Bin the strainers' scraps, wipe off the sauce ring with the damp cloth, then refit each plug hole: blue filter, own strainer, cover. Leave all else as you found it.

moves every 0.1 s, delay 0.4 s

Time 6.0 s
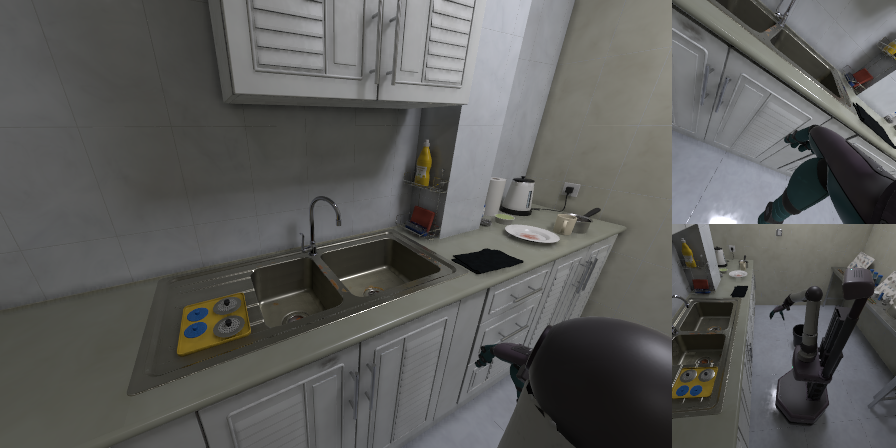C522 R597642352500600500472500596096t515488623i521606624m504606625r487607622l472604602e550544280 E484522

hold
R500486499
R500465499
R500446500
R499436500
R499433500
R500433499
R500446499
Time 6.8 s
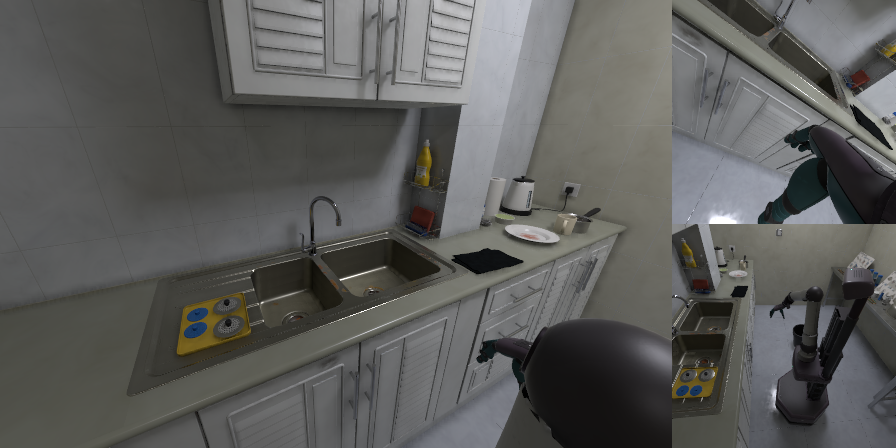C522 R597636352500600500472500596096t515488623i521606624m504606625r487607622l472604602e548543279 E484522

R500467499
hold
hold
hold
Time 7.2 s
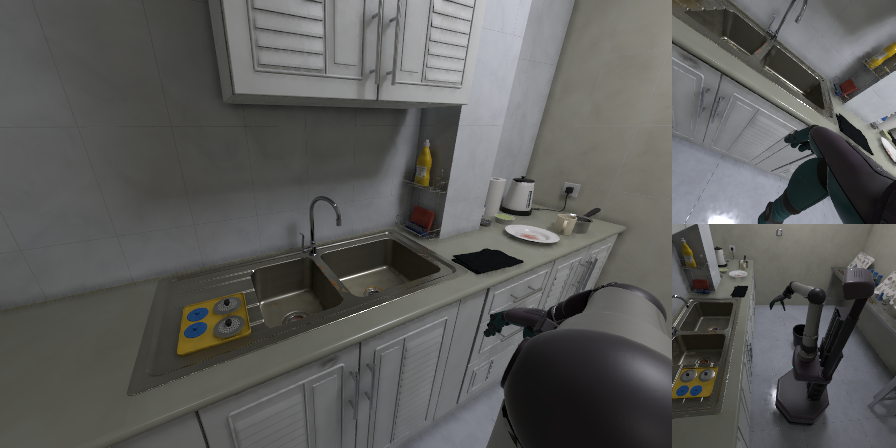C522 R597612352500600500472500596096t515488623i521606624m504606625r487607622l472604602e540541274 E484522

hold
hold
Rr500498500
Ri501500500m501500500r500475500l501490505
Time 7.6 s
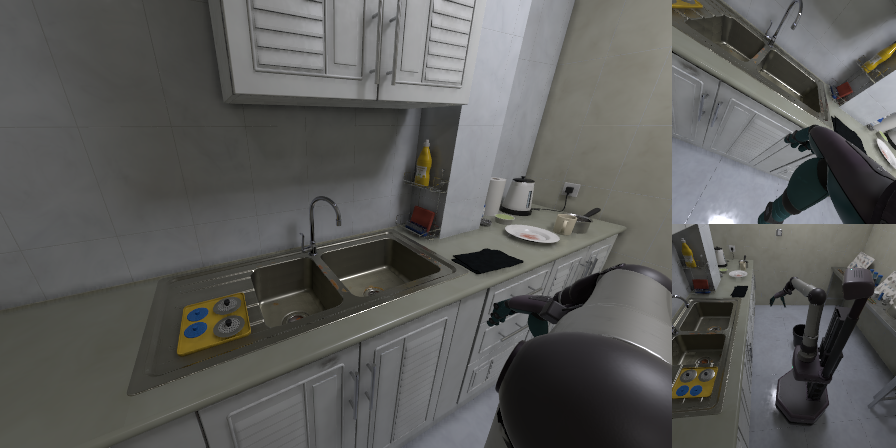C522 R597608352500600500472500596096t515488623i521606624m504606625r487607622l472604602e540541274 E484522

Ri502500500m502500500r501445484l504460505
Rr502440459l507438484
Ri502500500r502461446l506447457
Rr502486464l503475456
Rr501498487l500497472
Rr500500498l500500493
Rr500501496l500500496 E499503
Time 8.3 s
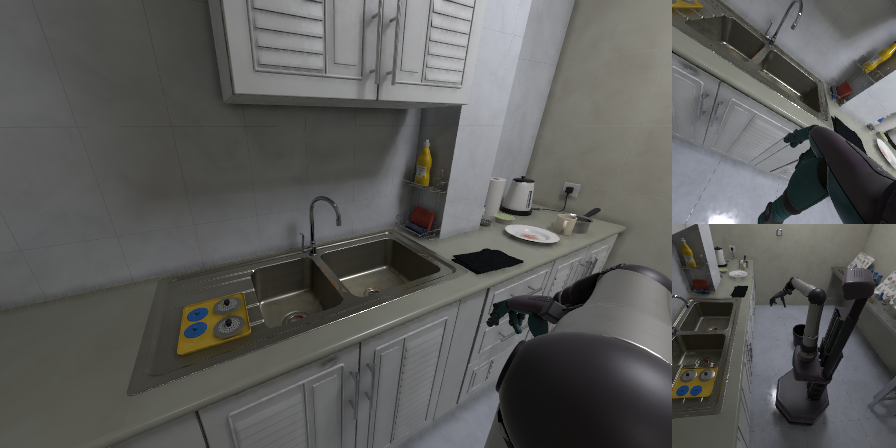C522 R597608352500600500472500596096t515488623i523605624m506606625r488553606l476564607e540541274 E484522

E490522
Rr500500498 E476551
Rr500500499 E463579
E457590
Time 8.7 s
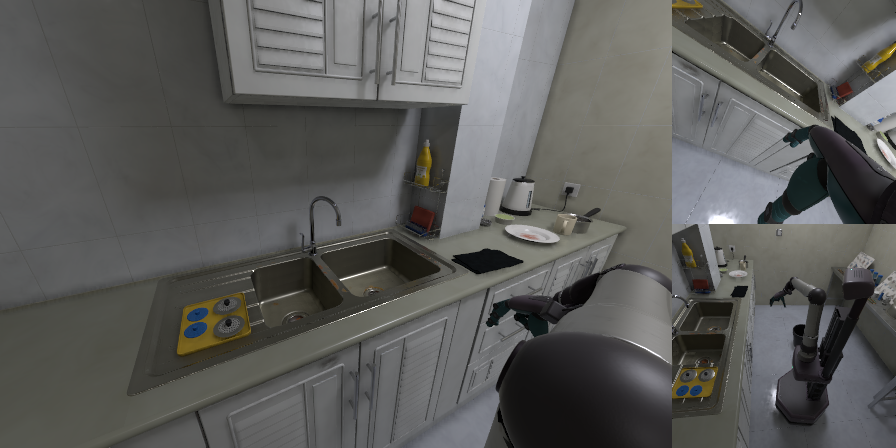C522 R597608352500600500472500596096t515488623i524605624m506606625r490540570l478538562e540541274 E484522

E463579
E476551
hold
hold
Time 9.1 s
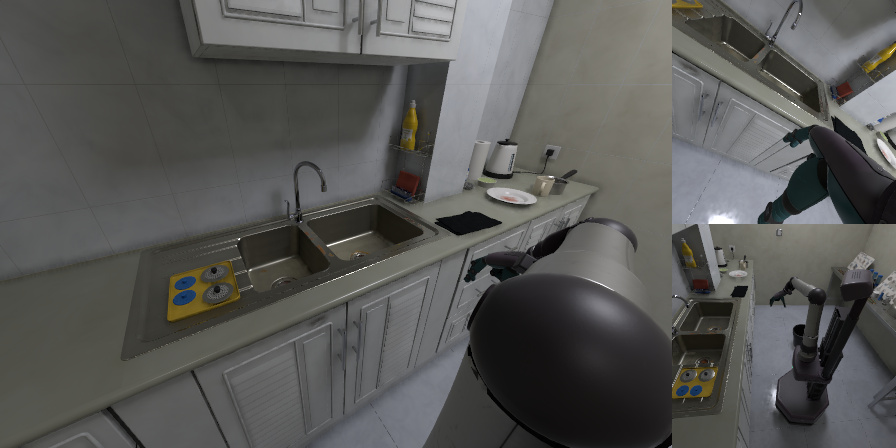C529 R585605360500600500467500594096t515488623i524605624m506606625r490540566l478539560e532537279 E478535

hold
hold
hold
hold
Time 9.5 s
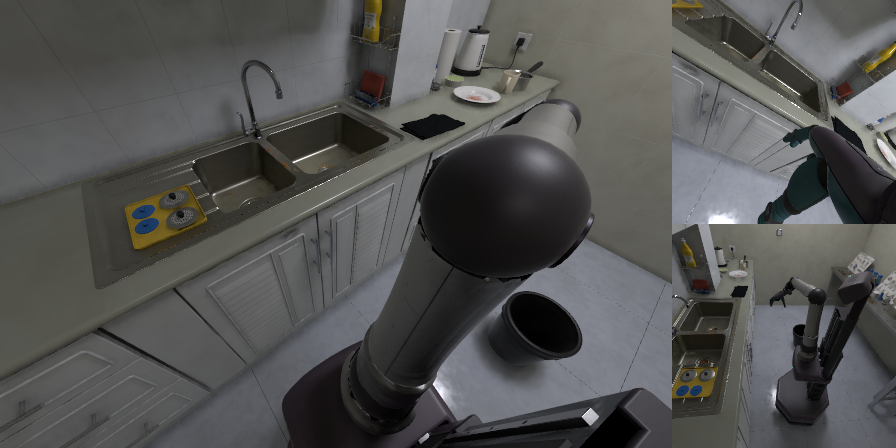C547 R569597371500600500454500589096t515488623i524605624m506606625r490540566l478539560e528530283 E472548

E503500
E522500
E551500
E581500
E597500
E593500
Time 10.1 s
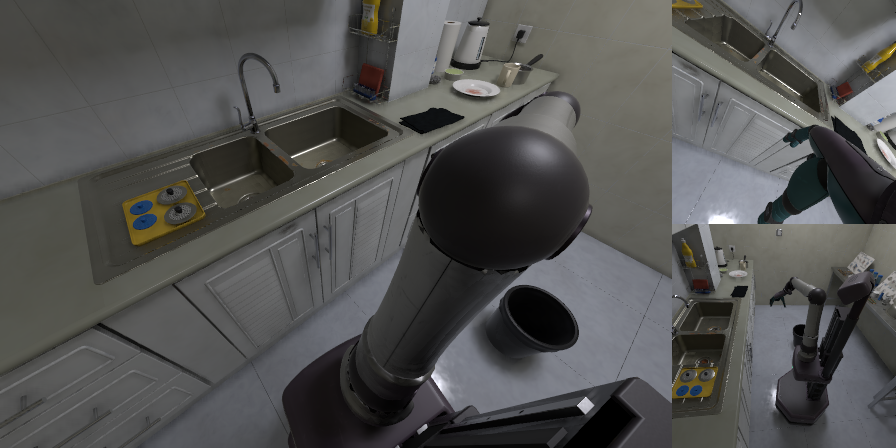C548 R570594375500600500452500588096t515488623i524605624m506606625r490540566l478539560e531527286 E473548

E568500
hold
hold
hold
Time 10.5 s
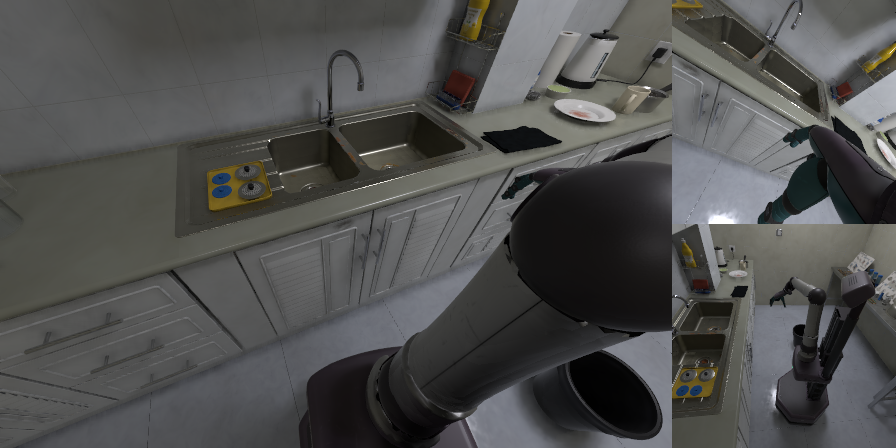C548 R604598348500600500480500598096t515488623i524605624m506606625r490540566l478539560e541531275 E495548

hold
hold
hold
hold
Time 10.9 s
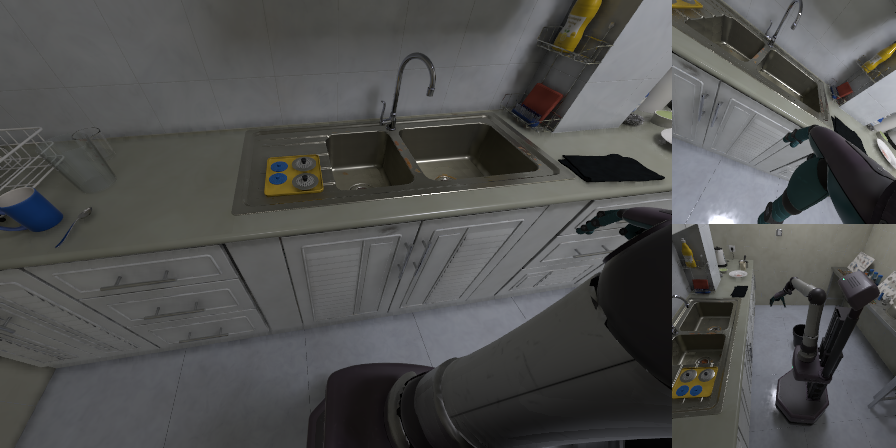C548 R627598318500600500502500600096t515488623i524605624m506606625r490540566l478539560e549531261 E502548

R499503500
R499509500e500509499
R499517500e500518499
R500521499e500524499
R500518499e500521500
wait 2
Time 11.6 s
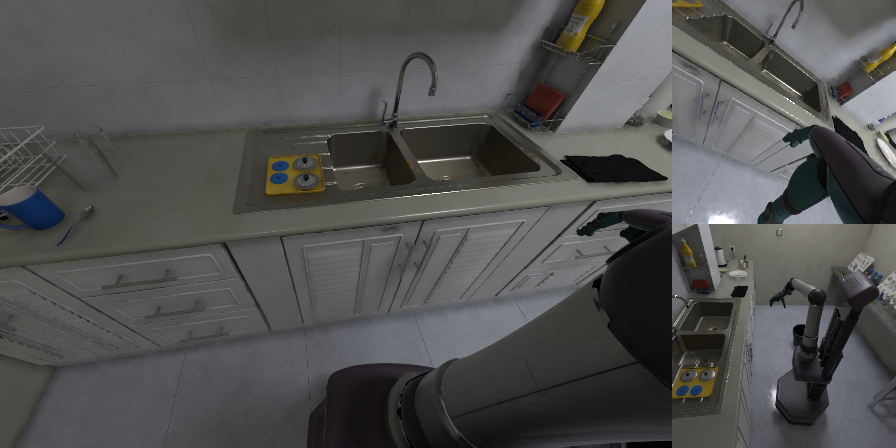C548 R627600318500600500503500600096t515488623i524605624m506606625r490540566l478539560e549531261 E502548

hold
hold
hold
B505497495
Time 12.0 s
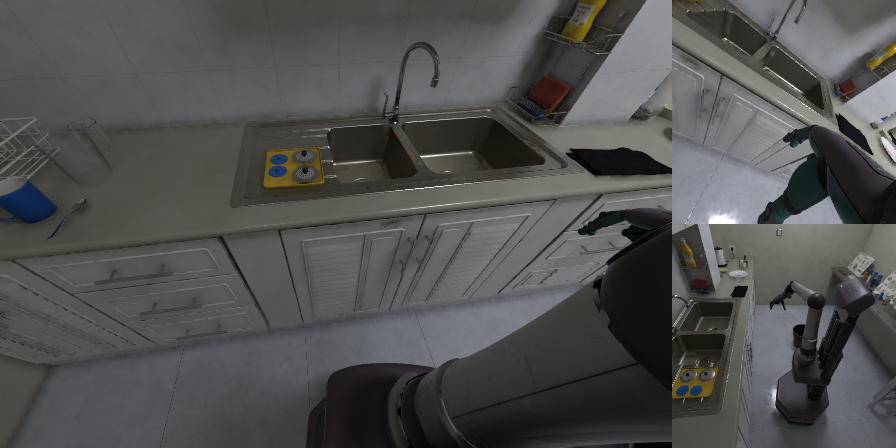C548 R629597321500600500503500600096t515488623i524605624m506606625r490540566l478539560e550530264 E502548

B512491487
B520484479
B527479471
R501501501 B533474464
B538469458
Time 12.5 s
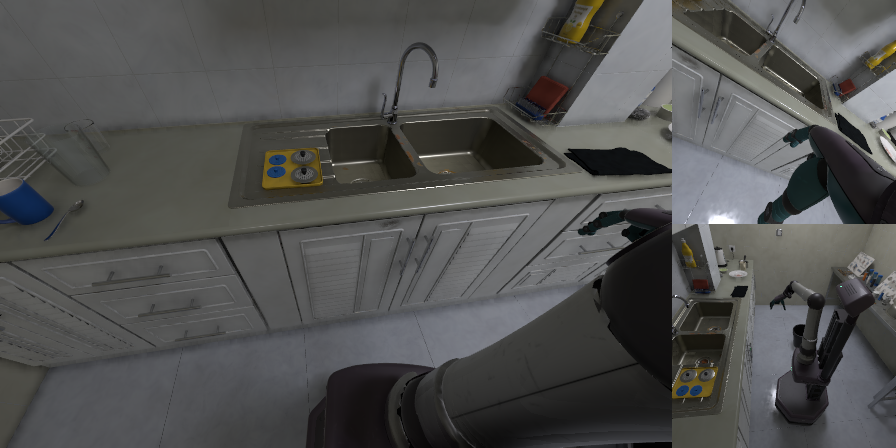C548 R631597318500600500504500600096t515488623i524605624m506606625r490540566l478539560e552530262 E502548

B543464452
B547461447
B550459444
B551457443
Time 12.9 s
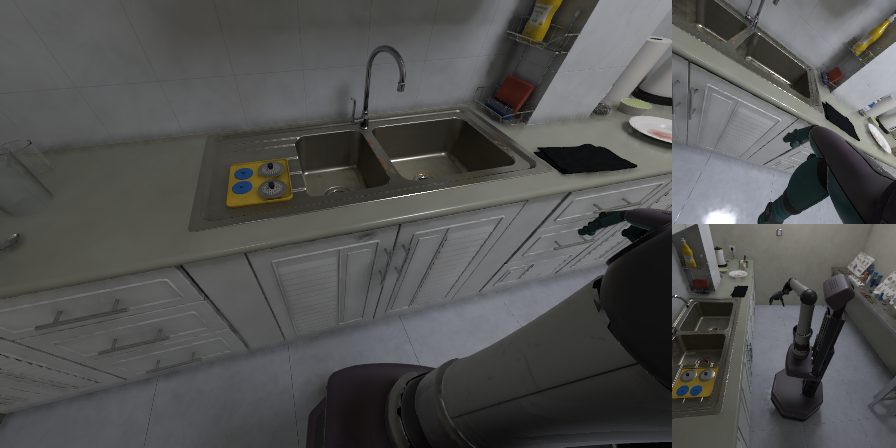C548 R635599318500600500508500600096t515488623i524605624m506606625r490540566l478539560e554532265 E502548

B552456442
B552457442
B550459444
B547461447
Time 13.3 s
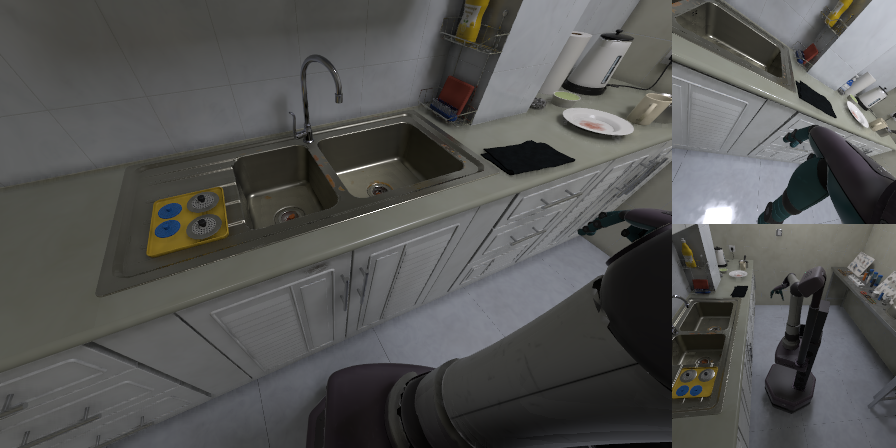C548 R638596317500600500508500600096t515488623i524605624m506606625r490540566l478539560e557528264 E502548

B544464451
B540468456
B534472462
B528477469
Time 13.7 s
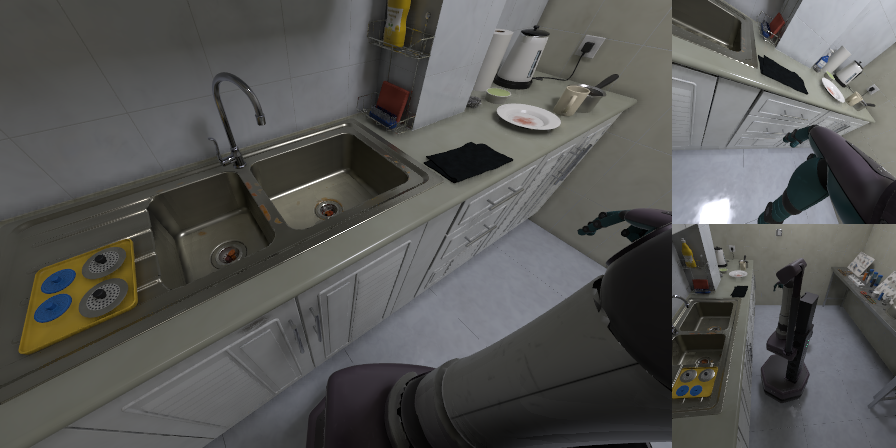C548 R632597316500600500507500600096t515488623i524605624m506606625r490540566l478539560e548530260 E502548

B521483477
B514490485
B506496493
hold
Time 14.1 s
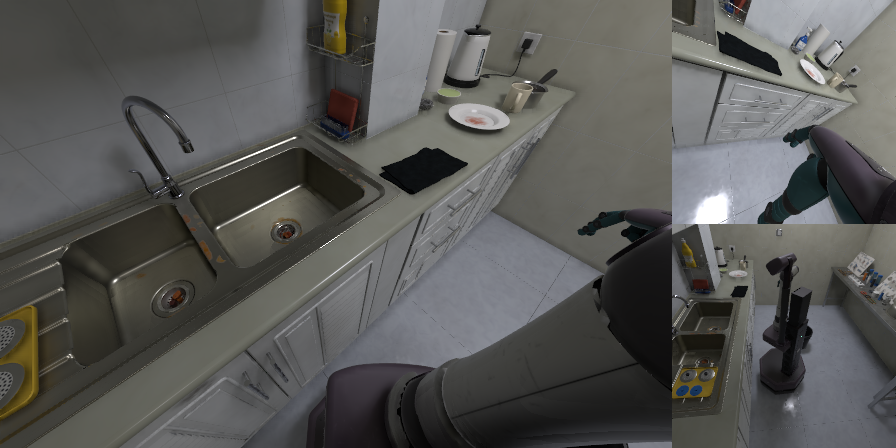C548 R633599317500600500506500600096t515488623i524605624m506606625r490540566l478539560e553532262 E502548

hold
hold
hold
hold
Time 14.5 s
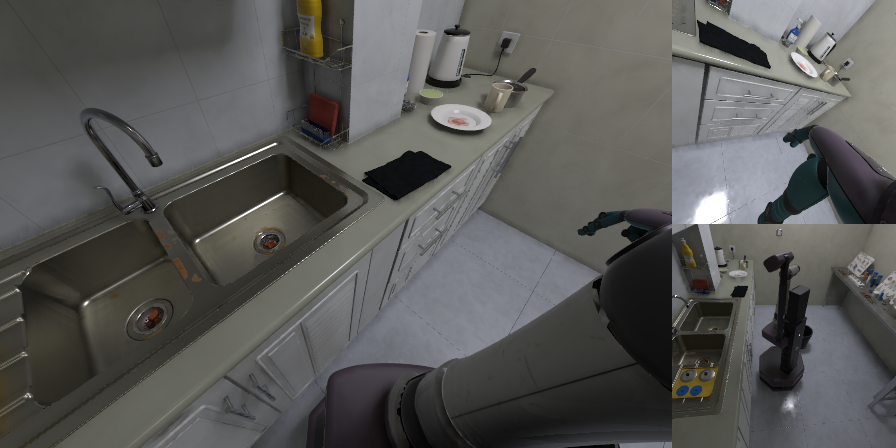C548 R631597321500600500503500600096t515488623i524605624m506606625r490540566l478539560e553530264 E502548

R499500500
R498499502
R495499505499500501500
R491498509499499503500
R487497513499499504500
R483497517498499505500
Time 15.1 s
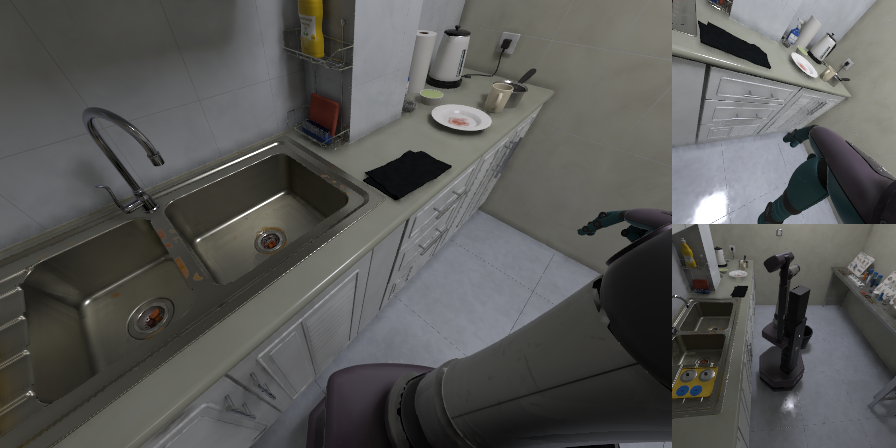C548 R631597322500600500503500600096t515488623i524605624m506606625r490540566l478539560e553530265 E502548

R479496521497499505500
R475496524497499506500
R471495527496499507500
R467494529496499507500
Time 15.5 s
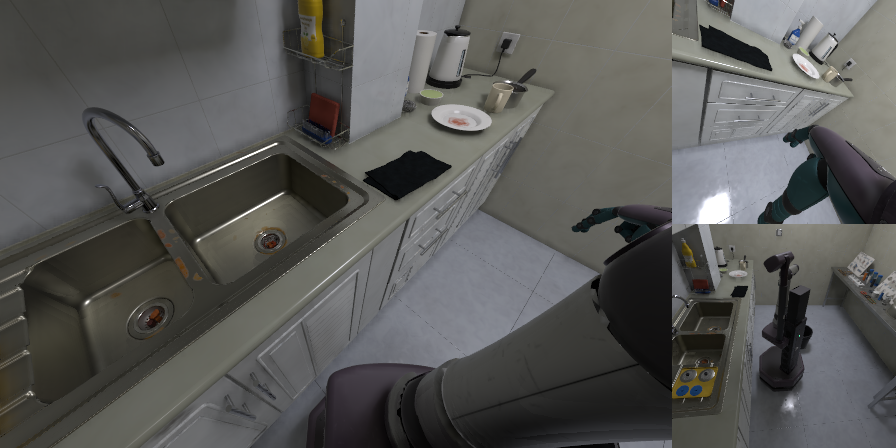C548 R628597325497600499502501600096t515488623i524605624m506606625r490540566l478539560e553530265 E502548

R462493531495499508500e495500506
R457492531494499508500e494500507
R452492532492499508500e494500507
R448491532492500508500e494500506
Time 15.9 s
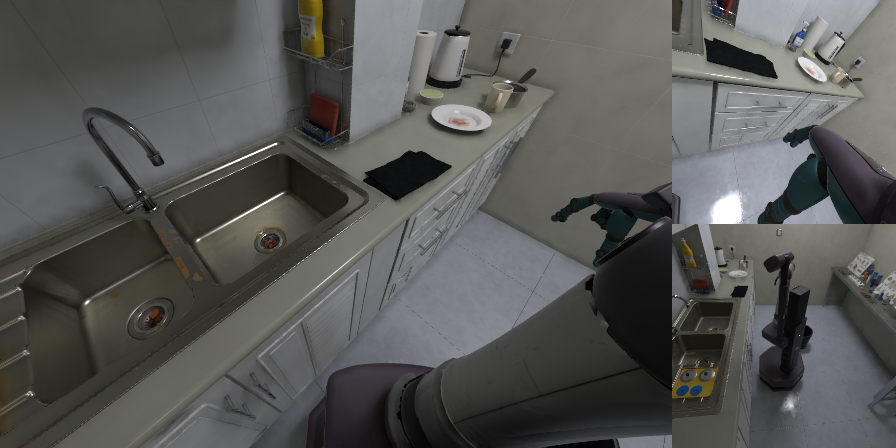C548 R621596332491599495501505600096t515488623i524605624m506606625r490540566l478539560e553530265 E502548

R444491531491500508500e494500505
R439490530490500508500e494500505
R435490528489500507500e493499504
R432489525489501506500e493499504
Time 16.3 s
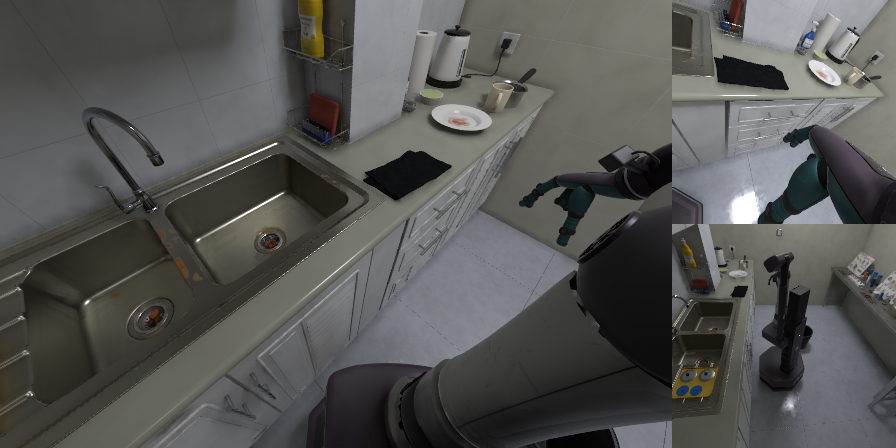C548 R607593342482598488499512599096t515488623i524605624m506606625r490540566l478539560e551530267 E502548

R429489522488502505500e492499503
R426488518488502504500e492500503
R423488515488503503500e491500503
R421487510488503502500
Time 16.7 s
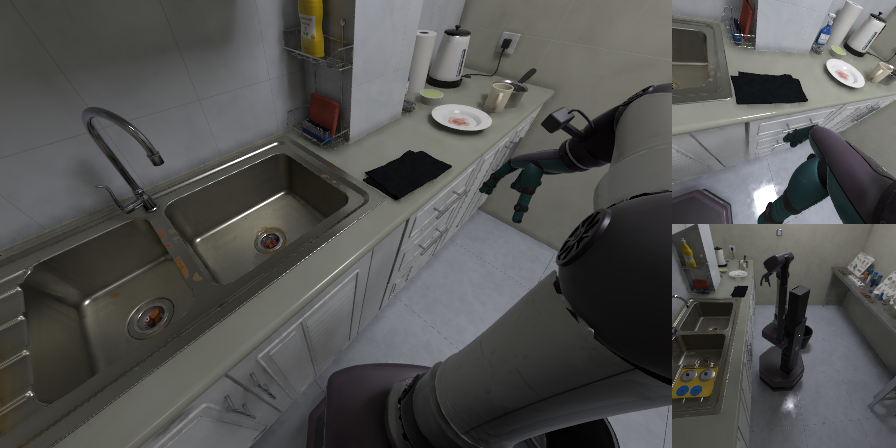C548 R587590352474594477497523597096t515488623i524605624m506606625r490540566l478539560e549530269 E502548

R420487505488504501500
R420487501488505499500
R421487496489505498500
R421488492491504497500e490500500
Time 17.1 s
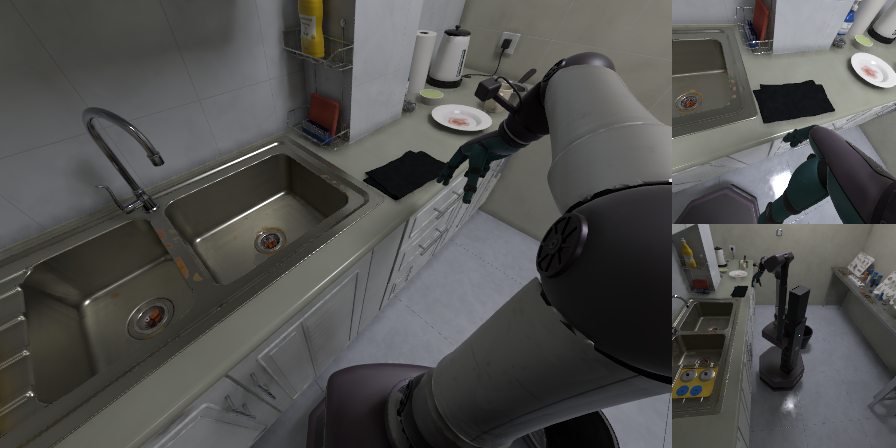C548 R559586358468588463499538592096t515488623i524605624m506606625r490540566l478539560e545530270 E502548

R421491490494501496500e489500500
R420496491498494496500e489500502
R418503492503485496500e490501505
R415509493507477497500e489501508
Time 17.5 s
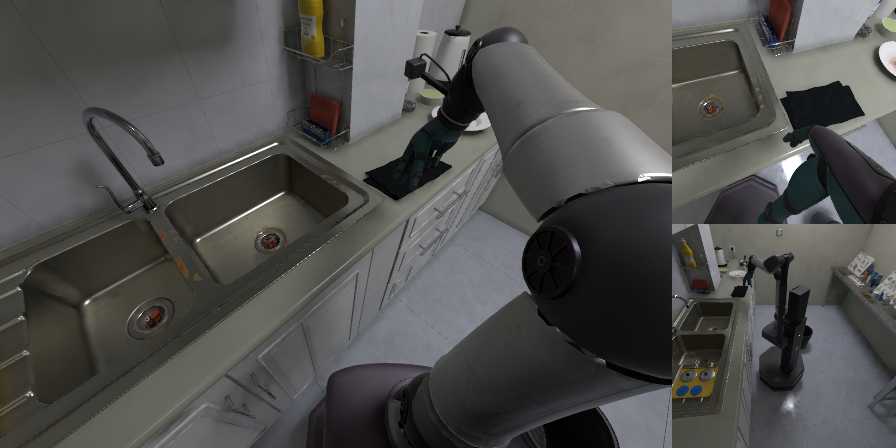C548 R533581358468582454504550586096t515488623i524605624m506606625r490540566l478539560e543529270 E502548

R413514491510471498500e487502508
R413515486512469499500e486501507
R414515480513468500500e485502505
R415514474513468501500e485502503
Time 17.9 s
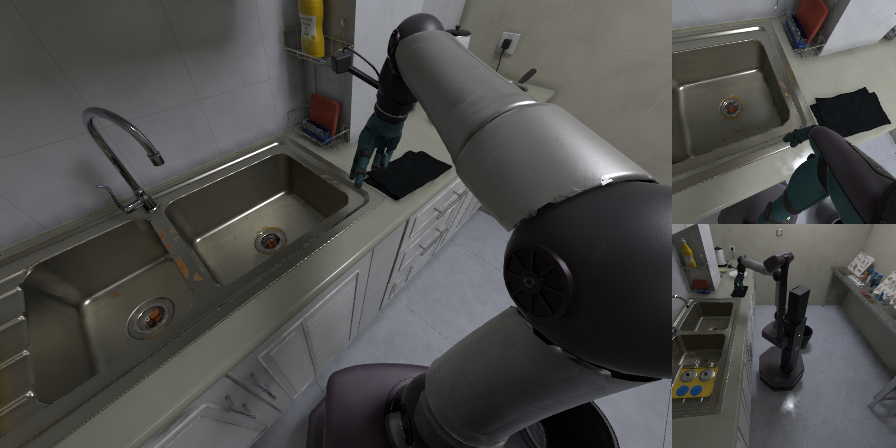C548 R506581356476583450499551586096t515488623i524605624m506606625r490540566l478539560e540530271 E502548

R418513468512469501500e484502502
R421512462512470502500e484502500
R426512458511471502500e484502499
R430511455511472503500e484502497
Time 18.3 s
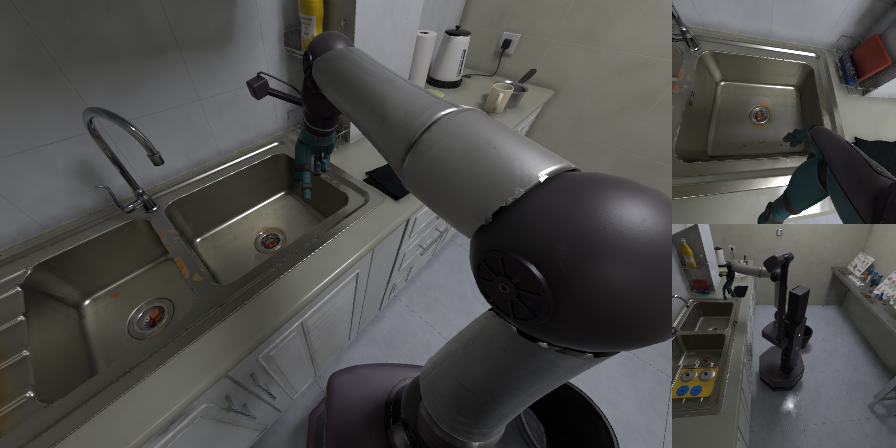C548 R478586351495590456469540586096t515488623i524605624m506606625r490540566l478539560e535530274 E502548

R435510453510474503500e484502497
R440509451510475503500e485501496
R446508450509477503500e486501495
R452507450508478503500e487502494
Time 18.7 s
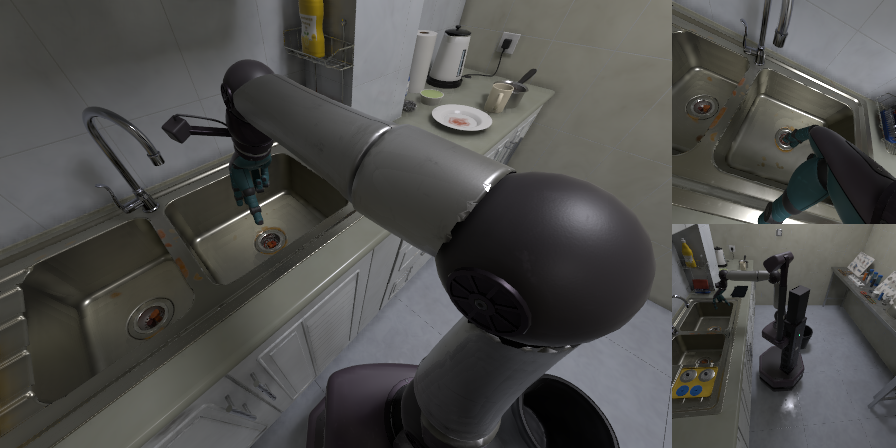C548 R455590341506594467443530576096t515488623i524605624m506606625r490540566l478539560e531531274 E502548

R457506451507480504500e488502494
R462506453506482504500e490502494
R468505457506484504500e491501494
R473504460505485503500e491501494
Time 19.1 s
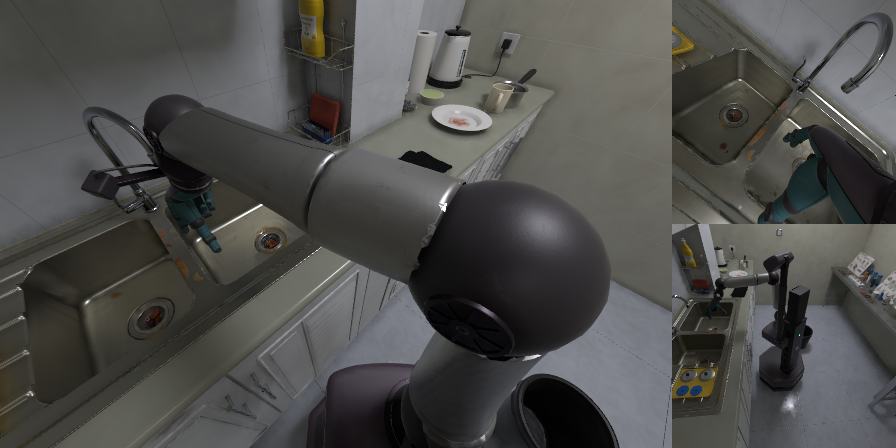C548 R435593326511597480422521559096t515488623i524605624m506606625r490540566l478539560e526531273 E502548

R478503465504487502500
R482503470503489502500
R486502476503492502500
R490501481502494502500
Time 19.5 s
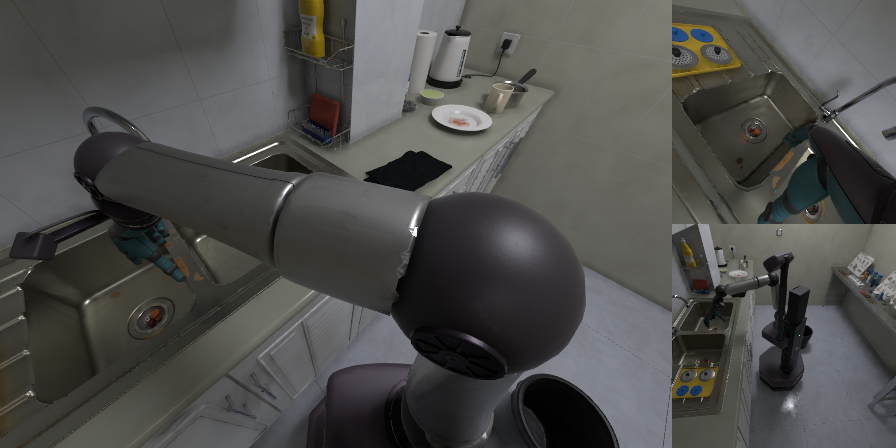C548 R420596310511599491409513540096t515488623i524605624m506606625r490540566l478539560e522532270 E502548

R494501487
R497500493501498501500
hold
hold
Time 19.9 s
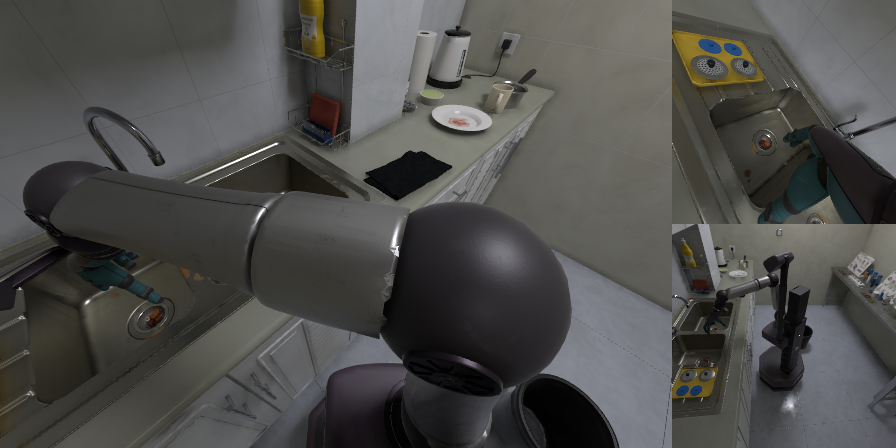C548 R414597301509599496405510530096t515488623i524605624m506606625r490540566l478539560e520532269 E502548

hold
hold
hold
R502499500
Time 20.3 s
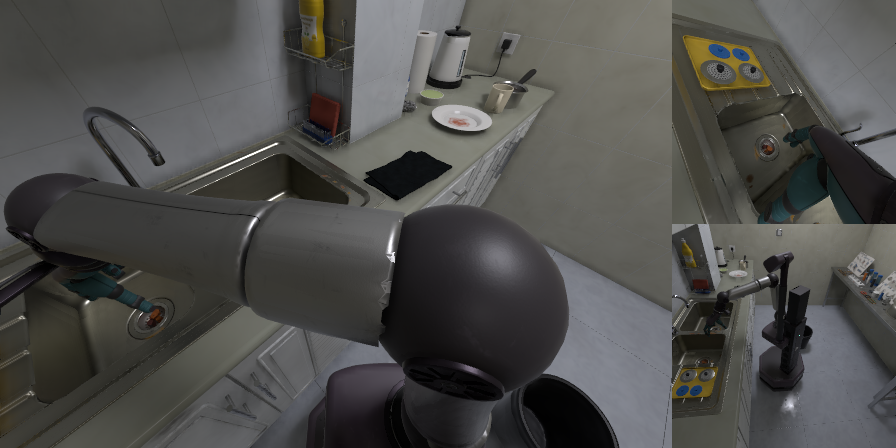C548 R412597298508600498404509527096t515488623i524605624m506606625r490540566l478539560e520532269 E502548

hold
R502499499
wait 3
R484503512
R466508524500501500500
R453517534
R451524536500502500500
R455532534e448530520
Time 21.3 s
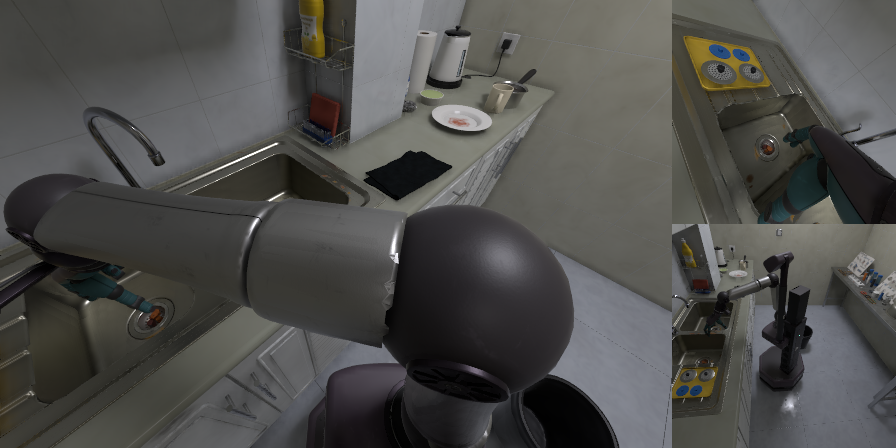C548 R413597298508600498404509527096t515488623i524605624m506606625r490540566l478539560e519533269 E502548

R460540531500502501500
R467549527500502501500
R474556523
R480560520500502501500
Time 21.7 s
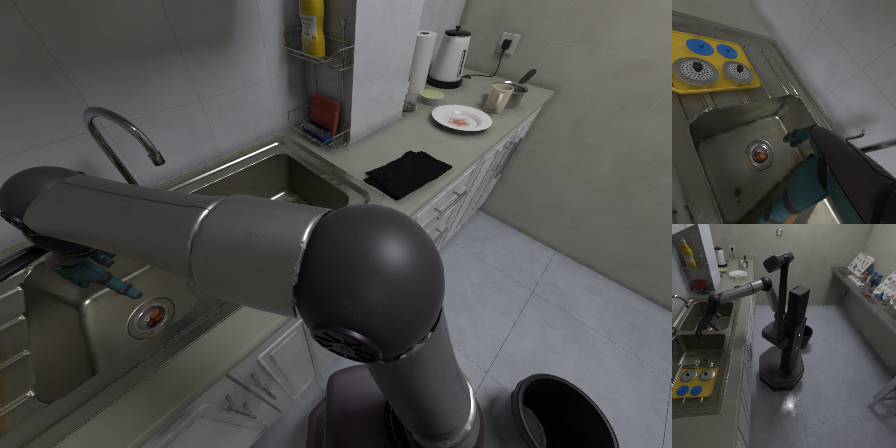C548 R398603308509600497405509528096t515488623i524605624m506606625r490540566l478539560e502541277 E502548

R485559516
R490543510
hold
hold
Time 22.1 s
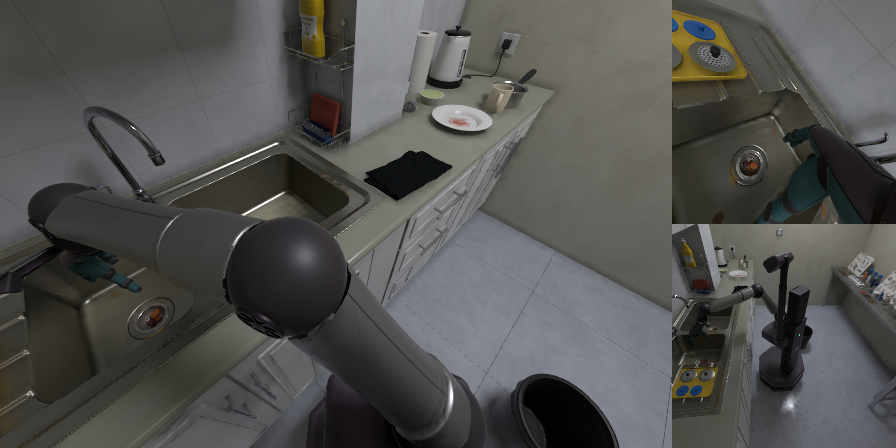C548 R388617316509600497405509530096t515488623i524605624m506606625r490540566l478539560e492548281 E502548

R501501499
hold
hold
Rt499490496i497496501m498509499r500494499l503496501
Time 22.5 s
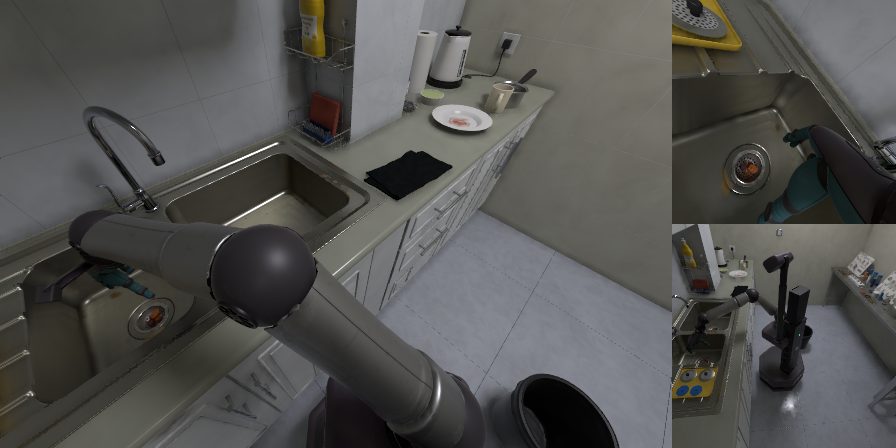C548 R383633320508600497405509531096t515488623i524605624m506606625r490540566l478539560e486555285 E502548

Rt498484493i498491503
Ri498491502r500494500l502497501
Ri500493501r500497501l501499502
Ri500497500l501499502
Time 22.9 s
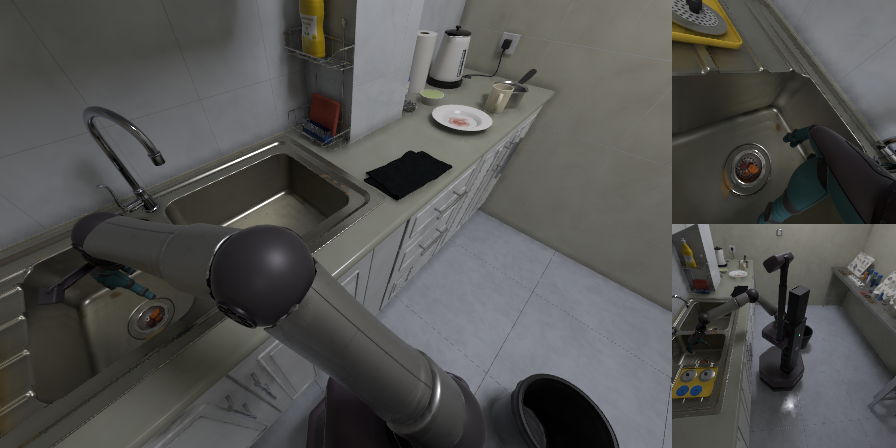C548 R383633320508600497405509531096t515486622i523605625m506608625r490539566l479538560e486555285 E502548

Ri500495500
Ri500494500
Ri500494500
Ri500494500
Ri499494499
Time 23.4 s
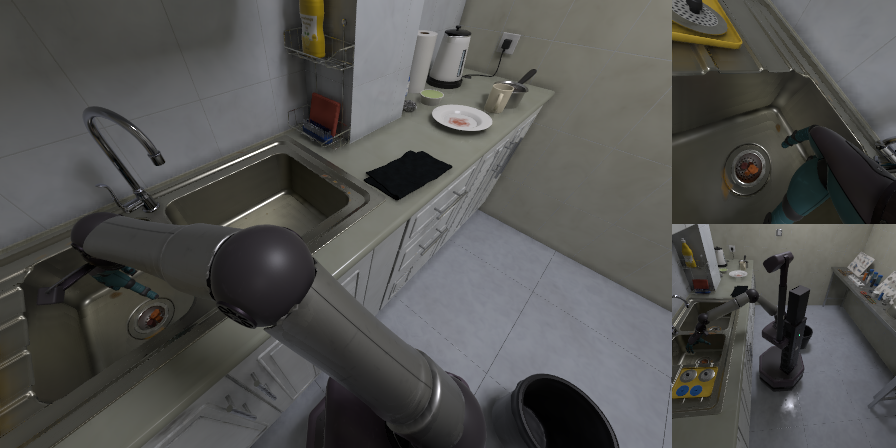C548 R383633320508600497405509531096t514476618i522595627m504615624r491533567l480534562e486555285 E502548

Ri499495499
Ri500496499
Rt500497498
hold
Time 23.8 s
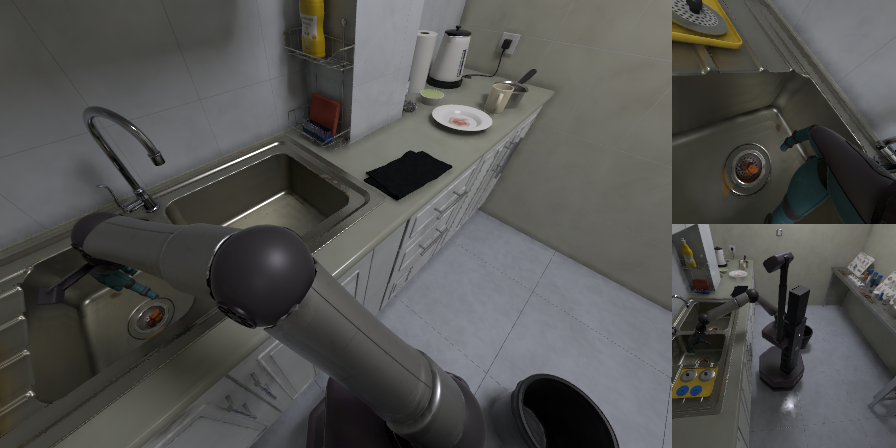C548 R383633320508600497405509531096t514475617i521584626m504615624r491533568l480533562e486555285 E502548

R504510495
R510531487
R515550480
R518560477
R516560480
R512554486
